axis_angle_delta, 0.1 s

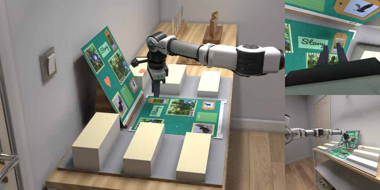R 905 -190 71, 5 -19 -98, 25 -95 19, 24. Base. Camera 870 1349 746, 5 -91 -41, -100 -4 -3

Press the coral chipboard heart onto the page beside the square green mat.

position: 0.2 -2.4 1.3; rotation: -0.52 -0.16 0.84 9.8; gripper: 2.1
